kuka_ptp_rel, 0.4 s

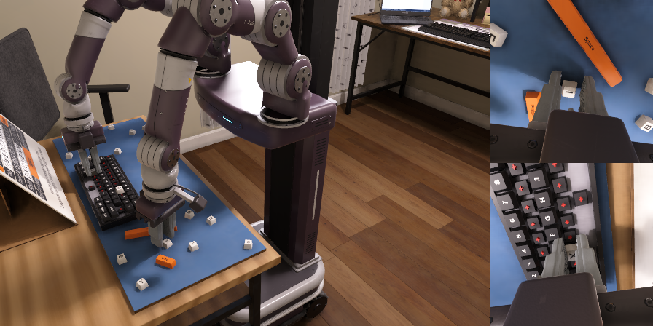R joints -13 40 20 84 10 34 -84, 492 -69 812, 0 10 -99, 100 -3 0, 14. L joints 13 29 31 97 17 21 -95, 429 254 791, 5 -9 -99, -92 -40 -1, 25. Torso joints 644. Base. Camera 623 906 1399, -45 -71 -54, -84 54 -1

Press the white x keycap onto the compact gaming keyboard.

R: PTP_REL {A1 -0.07, A2 -0.69, A3 -0.17, A4 0.34, A5 -0.30, A6 0.46, A7 0.42}
R: GRIP(25.5)
L: PTP_REL {A1 -0.03, A2 0.12, A3 0.13, A4 -0.11, A5 0.30, A6 -0.10, A7 -0.28}
L: GRIP(11.7)
